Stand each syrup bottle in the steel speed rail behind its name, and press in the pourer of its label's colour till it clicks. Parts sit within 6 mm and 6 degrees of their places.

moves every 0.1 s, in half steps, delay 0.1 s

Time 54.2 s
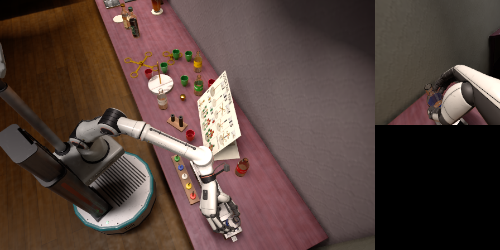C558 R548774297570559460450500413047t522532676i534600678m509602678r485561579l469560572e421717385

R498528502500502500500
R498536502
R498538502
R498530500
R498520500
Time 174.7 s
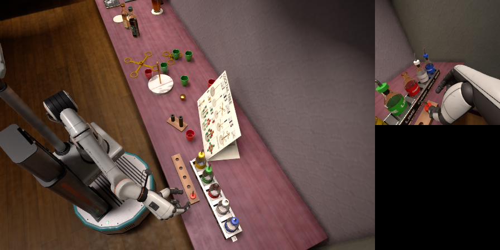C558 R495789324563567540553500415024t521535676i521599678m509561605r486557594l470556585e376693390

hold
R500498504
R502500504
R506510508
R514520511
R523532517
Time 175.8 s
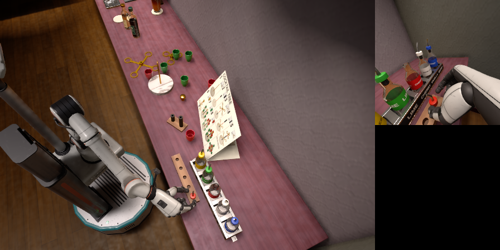C558 R503800329563567540553501415024t521535676i521599678m509561605r486557594l470556585e383696386

R508508506
R502502504
hold
hold
hold
hold
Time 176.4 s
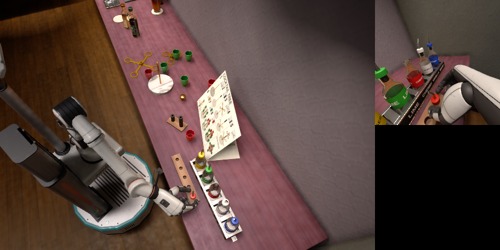C558 R505803331563567540553500415024t521535676i521599678m509561605r486557594l470556585e385697385

hold
R500496502
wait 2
R498500502
hold
Rt500505500i500496500
Rt500510500i500490500
Rt500511500i500489500
Rt500509500i501489500
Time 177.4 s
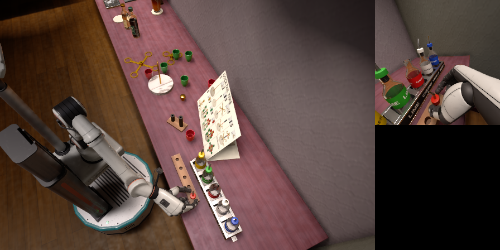C558 R505803331563567540553500415017t522539676i522595678m509561605r486557594l470556585e385697385

Rt500502499i500497499r500500499l500500499
Rt500507497i501493497m500500496r500500496l500500497
Rt501513496i502488496l501500496
Rm500500495r500500496l501501496
R500492502t501513497i501488497m500500495r500500496l501501496
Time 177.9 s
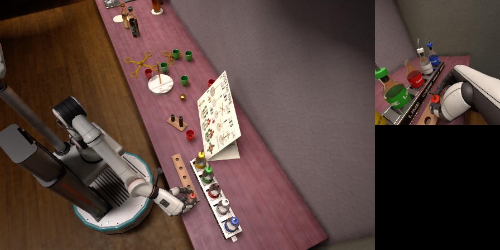C558 R505803331563567540553500415010t522544676i522589677m509562602r486557591l470556582e385697385

R498482502i501487496r500500496l501501497
R498470502m500500496r500501496l500501497
R498460502t501513496m500500496r500501496l500501497
R500458502
R500466502m500500496r499501496l500501497
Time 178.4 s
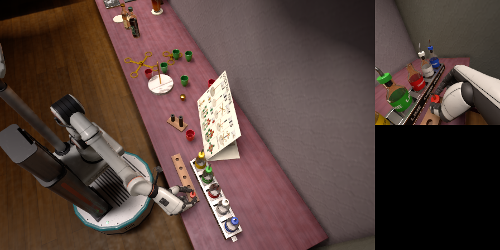C558 R505797331563567539553500415010t522544676i522589677m509562595r486558584l470558576e382695387

R500478502
R498490502m500501497r500502498l500501498
hold
Rm500502498r500502499
hold
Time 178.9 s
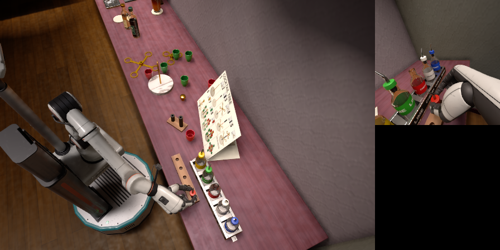C558 R505792331563567539553500415010t522545676i522589677m509563590r486559580l469559573e380694389

R500488500
R500472502
R500448502
R502424502
R508408502500502500500
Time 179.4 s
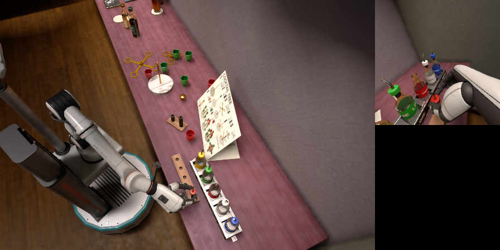C558 R505784331563567539553500415011t522545676i522589677m509564589r486560580l469559573e378694391

R518400499
R532402497500502500500
R546410494500504500500
R554434492
R556466492500502500500
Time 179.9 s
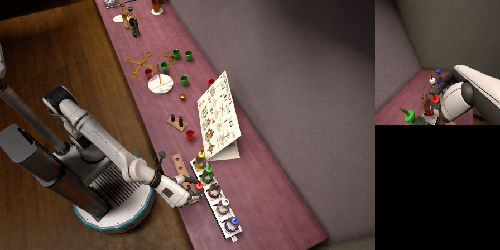C558 R514759329564567537550500414011t522545676i522589677m509564589r486560580l469559573e374693395

R546496492
R524518497
R508522500
R500512502
hold
